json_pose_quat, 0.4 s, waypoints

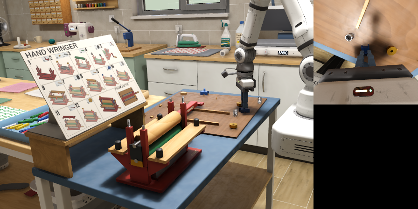R 384 -136 44, 0 0 -100, 61 -79 0, 10. Base. Camera -148 1259 528, 56 -77 -30, -82 -57 -6
{"arm": {"position": [0.384, -0.136, 0.044], "rotation": [0.001, -0.946, -0.323, 0.002], "gripper": 0.010}, "base": [0.000, 0.000, 0.000]}

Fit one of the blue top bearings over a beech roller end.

{"arm": {"position": [0.384, -0.136, 0.050], "gripper": 0.000}}
